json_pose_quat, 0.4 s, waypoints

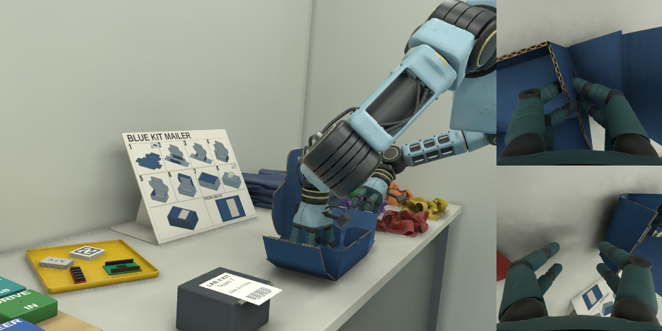R 443 -223 48, 11 65 -75, -25 75 61, 54, tips 19 -35 131, 19 35 132, -19 35 131, -19 -35 131. L 360 156 32, 0 0 -100, 11 99 0, 0, tips 19 -4 124, 19 -17 129, -19 -7 126, -19 8 127. Base. Camera -199 1068 392, 63 -76 -15, -76 -64 6
{"right": {"position": [0.443, -0.223, 0.048], "rotation": [0.095, -0.100, 0.930, 0.340], "gripper": 0.054, "thumb": [0.019, -0.035, 0.131], "index": [0.019, 0.035, 0.132], "middle": [-0.019, 0.035, 0.131], "ring": [-0.019, -0.035, 0.131]}, "left": {"position": [0.360, 0.156, 0.032], "rotation": [0.002, 0.055, 0.999, -0.001], "gripper": 0.000, "thumb": [0.019, -0.004, 0.124], "index": [0.019, -0.017, 0.129], "middle": [-0.019, -0.007, 0.126], "ring": [-0.019, 0.008, 0.127]}, "base": [0.000, 0.000, 0.000]}

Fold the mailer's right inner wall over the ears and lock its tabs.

{"right": {"position": [0.454, -0.173, 0.052], "rotation": [0.076, -0.129, 0.901, 0.407], "index": [0.019, 0.035, 0.131], "ring": [-0.019, -0.036, 0.132]}, "left": {"position": [0.360, 0.157, 0.028], "rotation": [0.063, 0.059, 0.996, 0.016], "thumb": [0.019, -0.018, 0.112], "index": [0.019, 0.002, 0.122], "middle": [-0.019, 0.005, 0.120], "ring": [-0.019, -0.005, 0.120]}}
